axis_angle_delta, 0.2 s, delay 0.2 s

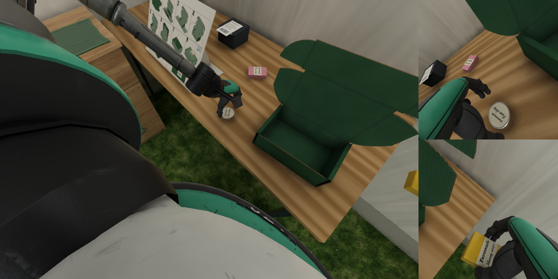R 441 -338 896, 2 9 -100, 99 -11 1, 50, tips 15 11 124, 23 76 125, 6 77 125, -10 42 56, -22 42 51. L 427 217 837, 0 0 -100, -99 12 0, 77, tips 15 -1 124, 24 -93 125, 6 -93 125, -10 -40 66, -22 -40 59. Base. Head 35 59. Camera 93 39 1310, 35 30 -89, 57 -82 -5

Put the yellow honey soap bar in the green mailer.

right position: -4.1 8.1 0.9; rotation: 0.75 0.65 0.08 0.5; gripper: 3.6; thumb: 0.1 1.3 -0.1; index: -0.1 -0.7 -0.1; middle: 0.0 -0.7 -0.1; ring: 0.0 0.0 0.0; little: 0.1 -0.1 0.1
left position: 0.0 0.0 0.0; gripper: 7.7; thumb: 0.0 0.0 0.0; index: 0.0 0.0 -0.1; middle: 0.0 0.0 0.0; ring: 0.0 0.0 0.0; little: 0.0 0.0 0.0
base: 0.0 0.0 0.0
head: -0.1 0.0
